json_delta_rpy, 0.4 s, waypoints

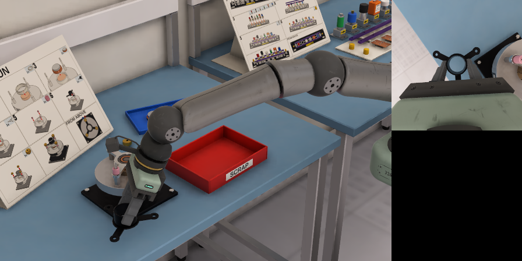R 806 -260 945, 38 -22 -90, -50 -87 0, 48. Base. Camera 1445 669 1810, -58 -63 -51, -73 68 -2

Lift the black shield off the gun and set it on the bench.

{"arm": {"position": {"x": 0.7, "y": 0.4, "z": -53.6}, "rotation": {"roll": 0.0, "pitch": 0.0, "yaw": 0.1}, "grip": 0.34}}
